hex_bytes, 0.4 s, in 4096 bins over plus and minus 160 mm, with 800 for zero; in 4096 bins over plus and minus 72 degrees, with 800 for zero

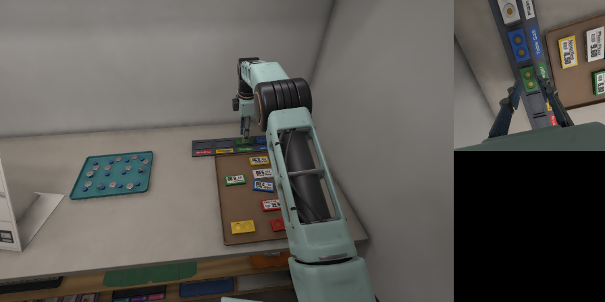R 74 580 684, 1 100 0, 11 0 -99, 43. Base. Camera 638, 0 70 71, 100 0 0

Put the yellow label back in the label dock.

8007FD6FF800800800B0E800800800
